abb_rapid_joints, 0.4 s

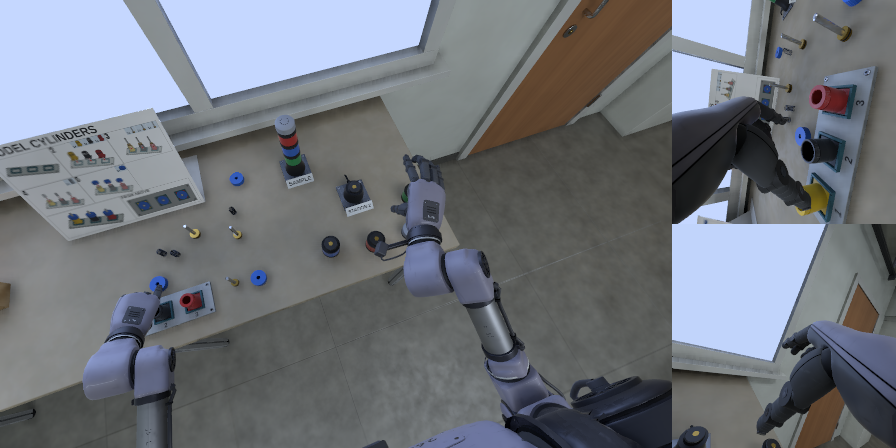R joints -19 14 140 148 50 -125, 457 -266 1124, 72 -12 -68, 57 -46 68, 96, tips 15 -12 123, 26 105 124, 5 106 125, -16 106 122, -40 102 103. L joints -18 22 112 6 -46 -28, 430 412 946, 29 49 -82, -86 51 -1, 71, tips 15 12 123, 26 -105 125, 5 -43 76, -11 -40 66, -27 -38 59. Torso joints 598. Base. Camera 213 -19 1685, 34 -12 -93, -34 -94 0
T_ROB_R: MoveAbsJ [-18.9,13.9,140.1,148.1,50.0,-125.1], vmax, fine, tool0;
T_ROB_R: g_MoveTo 96.0;
T_ROB_R: Set_thumb [15.0,-12.0,123.1];
T_ROB_R: Set_index [25.9,105.4,124.4];
T_ROB_R: Set_middle [5.0,106.3,125.3];
T_ROB_R: Set_ring [-16.1,106.2,121.7];
T_ROB_R: Set_little [-39.7,102.0,103.2];
T_ROB_L: MoveAbsJ [-17.6,22.4,112.4,5.5,-45.9,-27.9], vmax, fine, tool0;
T_ROB_L: g_MoveTo 71.0;
T_ROB_L: Set_thumb [14.9,11.8,123.0];
T_ROB_L: Set_index [25.9,-105.0,124.6];
T_ROB_L: Set_middle [5.0,-43.4,76.4];
T_ROB_L: Set_ring [-11.3,-40.0,65.8];
T_ROB_L: Set_little [-27.0,-37.5,59.3];
Set_torso [597.8];
Set_base [0.0,0.0,0.0];

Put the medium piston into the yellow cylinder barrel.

T_ROB_L: MoveAbsJ [-13.5,18.3,112.8,13.8,-47.7,-41.2], vmax, fine, tool0;
T_ROB_L: g_MoveTo 50.6;
T_ROB_L: Set_thumb [15.0,-5.2,124.1];
T_ROB_L: Set_index [24.7,-93.1,125.7];
T_ROB_L: Set_middle [5.0,-43.8,74.5];
T_ROB_L: Set_ring [-11.4,-40.4,66.1];
T_ROB_L: Set_little [-27.1,-37.7,58.9];
